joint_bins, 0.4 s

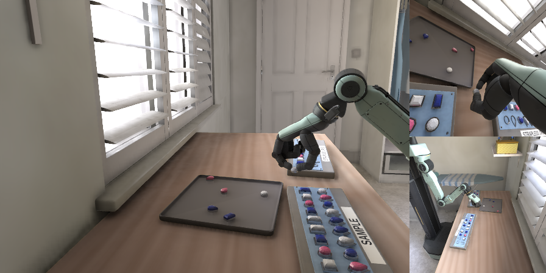R joints -5 5 127 -14 -97 19, 553 9 52, 0 1 -100, 94 -33 0, 4, tips 22 38 129, 24 68 131, 8 53 80, -14 50 72. Torso joints 533. Base. Camera 534 831 333, 31 -93 -22, -95 -31 -3

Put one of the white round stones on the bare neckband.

178 114 145 161 134 84 0 128 128 128 128 128 128 128 128 128 128 128 128 128 128 128 128
